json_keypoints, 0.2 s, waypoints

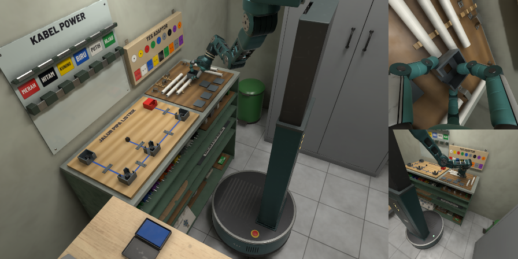R 539 -286 913, 67 -2 -74, 34 -88 33, 45, tips 0 -38 152, 14 8 147, -33 19 152. Base. Camera -208 988 1823, 38 -62 -68, -88 -47 -6
{"arm": {"points": [458.4, -284.3, 1002.7, 527.5, -257.5, 902.8, 549.7, -315.1, 924.0], "thumb": [0.0, -38.3, 152.4], "index": [13.8, 8.0, 146.6], "middle": [-33.4, 19.3, 152.3]}, "base": [0.0, 0.0, 0.000]}

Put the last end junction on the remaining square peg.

{"arm": {"points": [459.9, -254.5, 1036.5, 531.3, -233.5, 938.9, 549.0, -279.3, 955.8], "thumb": [0.0, -24.3, 148.4], "index": [17.8, 9.9, 147.6], "middle": [-16.4, 9.3, 146.3]}, "base": [0.0, 0.0, -0.001]}
